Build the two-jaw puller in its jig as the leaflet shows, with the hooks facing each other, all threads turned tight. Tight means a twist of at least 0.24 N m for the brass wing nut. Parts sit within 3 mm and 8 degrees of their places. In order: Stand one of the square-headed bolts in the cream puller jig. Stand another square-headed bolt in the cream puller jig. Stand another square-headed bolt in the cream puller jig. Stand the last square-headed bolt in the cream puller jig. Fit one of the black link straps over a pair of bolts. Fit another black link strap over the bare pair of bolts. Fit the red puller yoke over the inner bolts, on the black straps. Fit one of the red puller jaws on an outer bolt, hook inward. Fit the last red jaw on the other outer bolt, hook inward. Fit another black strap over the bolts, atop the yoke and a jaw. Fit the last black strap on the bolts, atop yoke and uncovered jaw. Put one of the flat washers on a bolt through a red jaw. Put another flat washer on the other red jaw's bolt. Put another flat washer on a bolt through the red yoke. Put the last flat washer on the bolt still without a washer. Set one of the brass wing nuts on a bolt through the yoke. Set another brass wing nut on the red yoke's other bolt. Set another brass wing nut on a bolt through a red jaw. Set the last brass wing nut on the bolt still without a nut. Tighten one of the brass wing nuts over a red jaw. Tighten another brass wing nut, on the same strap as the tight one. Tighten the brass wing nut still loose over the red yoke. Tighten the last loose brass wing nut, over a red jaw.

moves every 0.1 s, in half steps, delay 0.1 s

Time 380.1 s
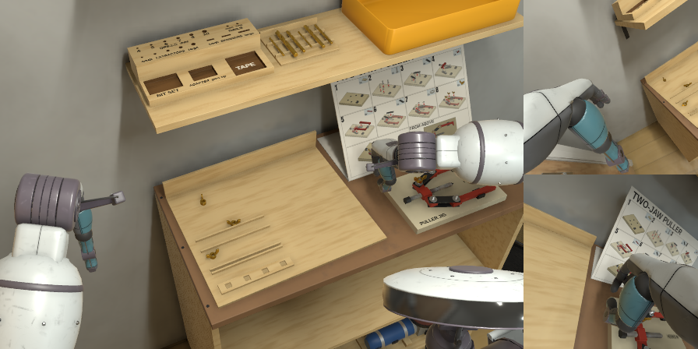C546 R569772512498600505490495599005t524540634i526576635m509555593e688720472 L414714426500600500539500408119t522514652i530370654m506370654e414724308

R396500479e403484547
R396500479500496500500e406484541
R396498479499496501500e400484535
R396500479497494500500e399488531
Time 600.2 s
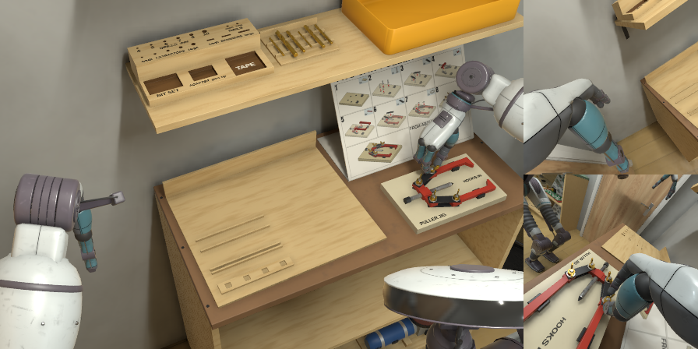C546 R613776530502600500406502465007t521539653i524578655m508554593e707733461 L414714426500600500539500408119t522514652i530370654m506370654e414724308

R500498500501600504500i500499500
R500496500503590503500
R501500499503582503500i500498500
R499500499503580503500
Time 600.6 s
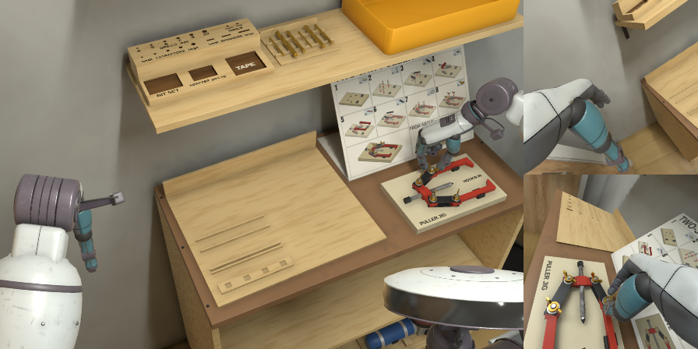C546 R613776530501600499405502532007t521539653i524578655m508554593e719732449 L414714426500600500539500408119t522514652i530370654m506370654e414723307

R499500499503578503500
R500498497504576501500
R499498499503576500500t502501500i500499499
R500498500503578500500e494494506
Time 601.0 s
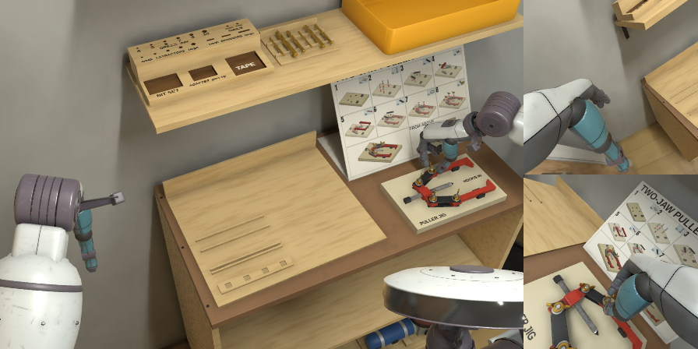C546 R613776529500600499444501583007t520538653i524576655m508554593e723732445 L414714426500600500539500408119t522514652i530370654m506370654e414723307

R499500499501580499500
R499498499501586499500i499500500
R497500500503594497500
R497500500501600496500t502502500
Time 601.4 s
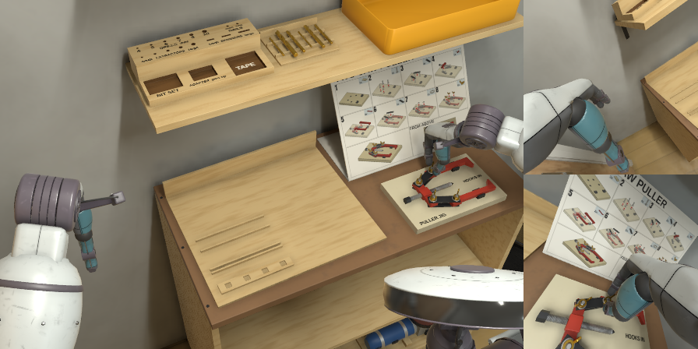C546 R613776529499600499506501600007t521538653i524577655m508554593e717731450 L414714426500600500539500408119t522514652i530370654m506370654e414723307

R496498501501604496500e422484575
R496498501501606496500
R496498501500604494500i500501500e405478575
R497500500500572494500
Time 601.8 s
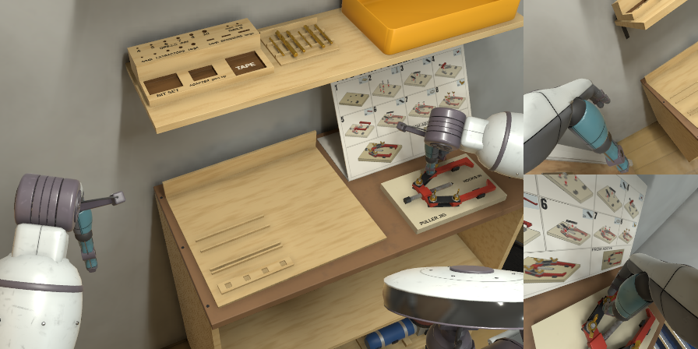C546 R613776529498600500567501574006t521539654i524577655m508554593e701729465 L414714426500600500539500408119t522514652i530370654m506370654e414723307

R499498501500530494500
hold
Rt502501499
R500500500
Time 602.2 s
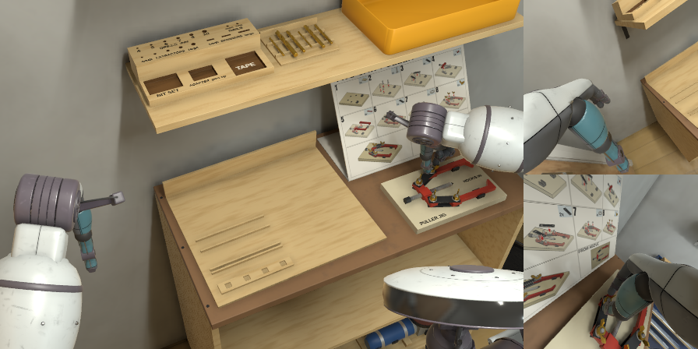C546 R613775529500600500576500565007t522539653i524577655m508554593e697728468 L414714426500600500539500408119t522514652i530370654m506370654e414723307

R499496501500488500500
R499490501500472500500
R503482500500462500500e534492475
R501478499500458500500e533492474
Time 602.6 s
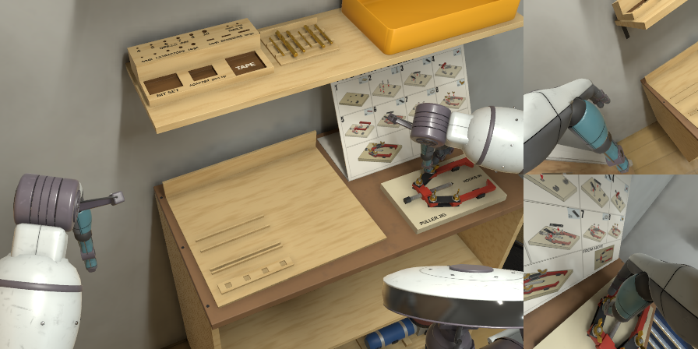C546 R612774530501600500564500577006t523539653i524577655m508554593e701727465 L414714426500600500539500408119t522514652i530370654m506370654e414723307

R500482500500438503500t499500500e553500457
R500492500500410503500e575508436
R504500499500400503500e578516428
R504500499500402503500
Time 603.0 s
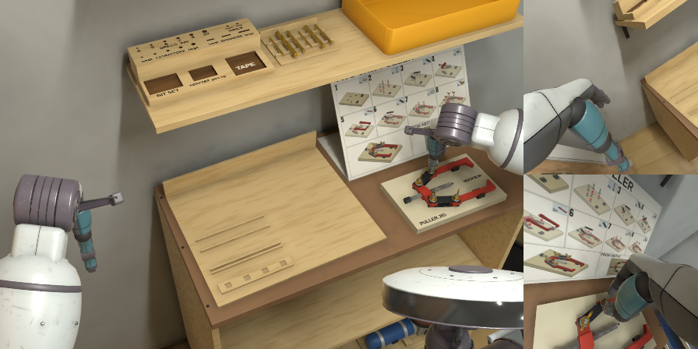C546 R612771529502600500501500600006t522540653i524577655m508554593e714728454 L414713426500600500539500408119t522514652i530370654m506370654e414723307

R503500500499408504500
R501502501500414506500
R501500501500418506500
R501500501499420504500
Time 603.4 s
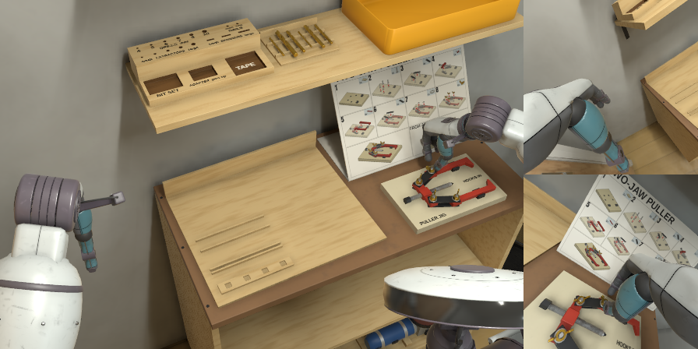C546 R613771529502600500441501581006t522540653i524577655m508554593e722731445 L414714426500600500539500408119t522514652i530370654m506370654e414723307

R500500500499422504500e503500497
R501500501499424504500
R500500503497424503500
R499502501497422503500
